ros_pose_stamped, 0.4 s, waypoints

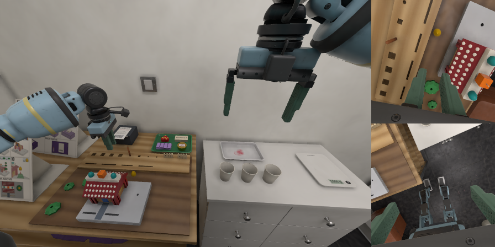R 426 -72 441, 0 0 -100, 0 -100 0, 110. L 492 404 204, -1 -1 -100, -96 -27 1, 22. Base. Camera 141 19 580, 82 18 -54, 21 -98 0
right_pose: {position: {x: 0.4258, y: -0.0724, z: 0.4413}, orientation: {x: -1.000, y: 0.001, z: -0.001, w: 0.000}}
right_gripper: {position: 0.1100}
left_pose: {position: {x: 0.4919, y: 0.4036, z: 0.2045}, orientation: {x: 0.797, y: -0.603, z: 0.000, w: 0.007}}
left_gripper: {position: 0.0219}
base: {forward: 0.0000, left: 0.0000, turn_left: 0.000}

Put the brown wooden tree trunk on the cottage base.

right_pose: {position: {x: 0.4258, y: -0.0726, z: 0.4413}, orientation: {x: -1.000, y: 0.001, z: 0.000, w: 0.000}}
left_pose: {position: {x: 0.5951, y: 0.4251, z: 0.1336}, orientation: {x: 0.832, y: -0.554, z: 0.003, w: 0.003}}
base: {forward: -0.0002, left: 0.0001, turn_left: 0.000}
